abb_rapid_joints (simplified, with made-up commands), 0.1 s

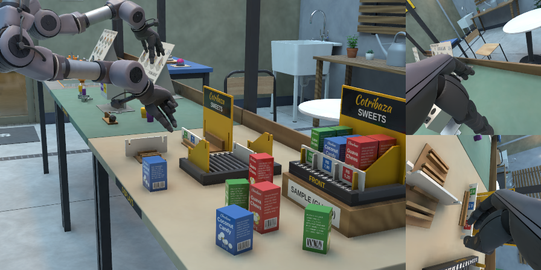R joints -29 16 110 12 -31 -47, 355 -365 104, 38 -43 -82, 74 67 -1, 22, tips 14 28 124, 22 65 126, 5 65 125, -11 40 66, -27 37 59. L joints 32 -13 74 147 64 -139, 687 99 252, 23 -4 -97, -83 -54 -17, 96, tips 15 12 123, 26 -105 124, 5 -106 125, -16 -106 122, -40 -102 103. Torso joints 652. Base. Camera -611 -1487 460, 68 69 -25, 71 -70 1
T_ROB_R: MoveAbsJ [-29.1,16.3,110.1,12.5,-31.2,-47.4], v10, fine, tool0;
T_ROB_R: g_MoveTo 21.8;
T_ROB_R: Set_thumb [14.4,28.4,124.3];
T_ROB_R: Set_index [22.1,65.2,125.6];
T_ROB_R: Set_middle [5.0,65.2,125.3];
T_ROB_R: Set_ring [-11.3,40.3,66.1];
T_ROB_R: Set_little [-27.0,37.2,59.2];
T_ROB_L: MoveAbsJ [31.6,-12.8,74.4,147.0,63.6,-138.9], v10, fine, tool0;
T_ROB_L: g_MoveTo 96.0;
T_ROB_L: Set_thumb [15.0,12.0,123.1];
T_ROB_L: Set_index [25.9,-105.4,124.4];
T_ROB_L: Set_middle [5.0,-106.2,125.3];
T_ROB_L: Set_ring [-16.1,-106.4,121.7];
T_ROB_L: Set_little [-39.7,-102.0,103.2];
Set_torso [652.4];
Set_base [0.0,0.0,0.0];

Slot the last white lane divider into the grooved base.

T_ROB_R: MoveAbsJ [-32.9,15.9,114.7,24.6,-33.0,-64.1], v500, fine, tool0;
T_ROB_R: g_MoveTo 21.7;
T_ROB_R: Set_thumb [14.5,28.3,124.3];
T_ROB_R: Set_index [22.4,65.3,125.6];
T_ROB_R: Set_middle [5.0,64.9,125.3];
T_ROB_R: Set_ring [-11.4,40.3,66.2];
T_ROB_R: Set_little [-27.3,37.2,59.3];
T_ROB_L: MoveAbsJ [31.6,-12.8,74.5,147.0,63.6,-138.9], v10, fine, tool0;
Set_base [0.0,-0.1,0.0];
